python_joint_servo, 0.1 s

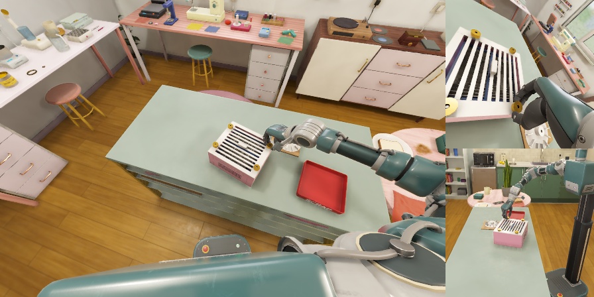R joints 40 71 -66 109 52 -38 24, 493 -252 132, 1 0 -100, 91 41 1, 18, tips 14 27 124, 24 61 126, 6 60 125, -10 41 58, -21 41 52. Torso joints 822. Base. Head -5 58. Camera 122 -12 729, 53 -4 -85, -9 -100 0
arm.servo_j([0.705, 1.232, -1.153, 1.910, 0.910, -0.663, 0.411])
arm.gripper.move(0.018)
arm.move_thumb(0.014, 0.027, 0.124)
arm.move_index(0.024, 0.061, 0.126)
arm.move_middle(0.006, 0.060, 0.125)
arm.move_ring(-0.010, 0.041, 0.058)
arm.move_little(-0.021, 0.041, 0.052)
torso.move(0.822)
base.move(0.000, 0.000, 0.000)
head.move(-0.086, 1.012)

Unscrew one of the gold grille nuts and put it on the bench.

arm.servo_j([0.879, 1.243, -1.335, 1.820, 1.329, -0.569, -0.135])
arm.gripper.move(0.004)
arm.move_thumb(0.016, 0.037, 0.121)
arm.move_index(0.023, 0.053, 0.123)
arm.move_middle(0.006, 0.054, 0.123)
arm.move_ring(-0.010, 0.041, 0.057)
arm.move_little(-0.021, 0.040, 0.052)
base.move(0.000, 0.000, -0.001)
head.move(-0.084, 1.009)
